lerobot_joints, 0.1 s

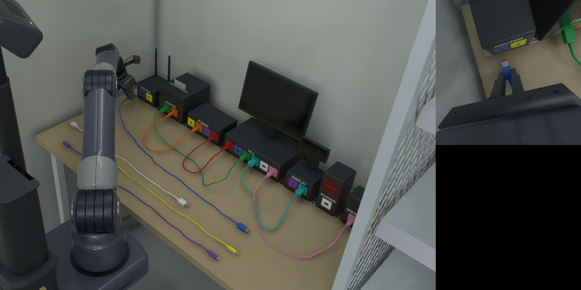R joints -47 65 33 -20 66 53, 593 476 854, 42 -1 -91, -1 -100 1, 15. Torso joints 401. Base. Camera -528 -834 1969, 62 48 -61, 66 -75 8
{"j1.pos": -47.3, "j2.pos": 65.3, "j3.pos": 32.7, "j4.pos": -20.0, "j5.pos": 66.2, "j6.pos": 53.3, "grip.pos": 13, "t1.pos": 400.6, "forward.pos": 0.0, "left.pos": 0.0, "turn_left.pos": 0.0}

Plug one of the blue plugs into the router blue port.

{"j1.pos": -46.5, "j2.pos": 68.0, "j3.pos": 29.1, "j4.pos": -19.6, "j5.pos": 66.7, "j6.pos": 52.2, "grip.pos": 0, "t1.pos": 400.7, "forward.pos": 0.1, "left.pos": 0.0, "turn_left.pos": 0.0}
